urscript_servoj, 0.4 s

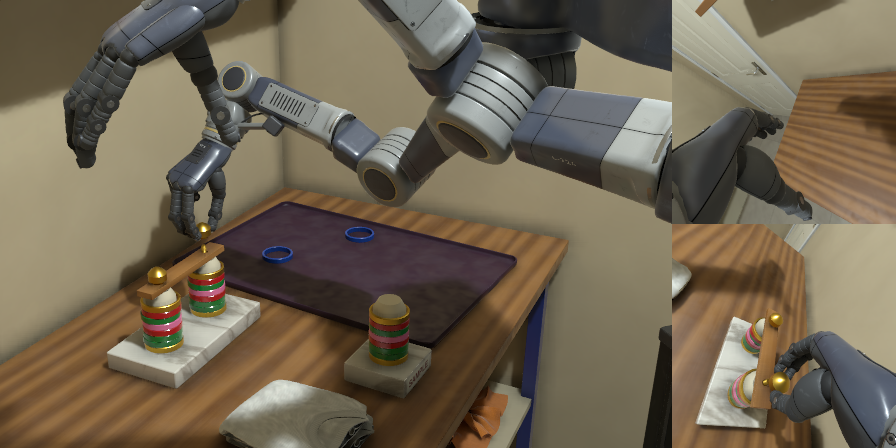R joints 74 56 -26 50 58 -95 -77, 409 -607 177, 0 0 -100, 88 48 0, 20, tips 15 30 124, 24 65 125, 6 64 125, -10 43 56, -22 42 51. L joints -66 95 44 75 -77 -98 -6, 513 -39 509, 0 0 -100, -100 0 0, 96, tips 15 12 123, 21 -106 124, 4 -106 125, -13 -107 122, -28 -104 102. Torso joints 711. Base. Camera 571 643 721, -27 -88 -40, -95 30 -1
servoj([1.2893, 0.9711, -0.4515, 0.8726, 1.0169, -1.6539, -1.3469]) # right
rq_move(202) # right
set_thumb([0.015, 0.030, 0.124]) # right
set_index([0.024, 0.065, 0.125]) # right
set_middle([0.006, 0.064, 0.125]) # right
set_ring([-0.010, 0.043, 0.056]) # right
set_little([-0.022, 0.042, 0.051]) # right
servoj([-1.1435, 1.6549, 0.7756, 1.3079, -1.3390, -1.7172, -0.0985]) # left
rq_move(0) # left
set_thumb([0.015, 0.012, 0.123]) # left
set_index([0.021, -0.106, 0.124]) # left
set_middle([0.004, -0.106, 0.125]) # left
set_ring([-0.013, -0.107, 0.122]) # left
set_little([-0.028, -0.104, 0.102]) # left
set_torso([0.711])
set_base([0.000, 0.000, 0.0000])

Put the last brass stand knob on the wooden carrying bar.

servoj([1.2902, 0.9374, -0.4538, 0.8767, 1.0094, -1.6404, -1.3549]) # right
rq_move(241) # right
set_thumb([0.016, 0.044, 0.120]) # right
set_index([0.023, 0.057, 0.123]) # right
set_middle([0.006, 0.057, 0.123]) # right
set_ring([-0.011, 0.042, 0.057]) # right
servoj([-1.1431, 1.6546, 0.7762, 1.3052, -1.3385, -1.7160, -0.0965]) # left
set_base([0.000, 0.000, -0.0002])
